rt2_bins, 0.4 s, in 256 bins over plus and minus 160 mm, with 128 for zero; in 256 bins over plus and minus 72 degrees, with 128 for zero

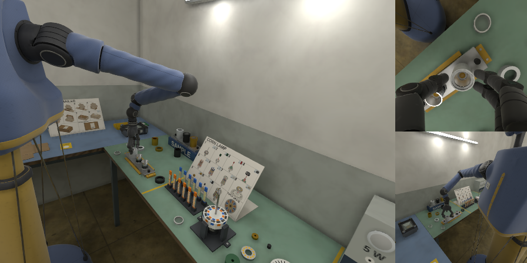R 447 -446 79, 0 -1 -100, 99 -11 0, 54, tips 0 -39 176, 15 38 178, -15 38 178. Base. Camera -833 -720 730, 93 -12 -36, -9 -99 10

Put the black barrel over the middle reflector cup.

0 133 106 160 128 128 138 148 128 124 128 128 132 128 128 132 128 128 128 128
